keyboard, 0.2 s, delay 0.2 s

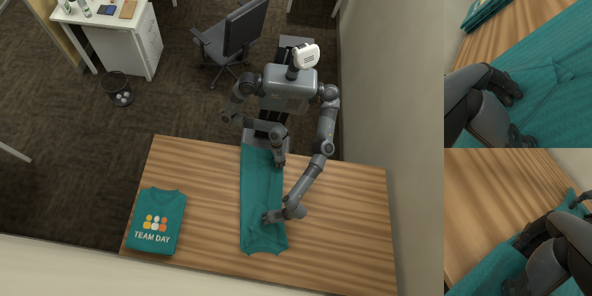R 353 1537 606, -1 100 1, 27 1 -96, 40, tips 17 17 123, 26 73 124, 6 74 124, -15 69 121. L 280 1536 263, 0 100 0, 99 0 14, 57, tips 17 -10 123, 27 -84 124, 6 -84 125, -16 -83 121. Base. Camera 1557, 0 91 41, 100 0 0

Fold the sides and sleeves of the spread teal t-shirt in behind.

R> d3 s1 x1 L> a1 f2 z2 thumb -1 1 0
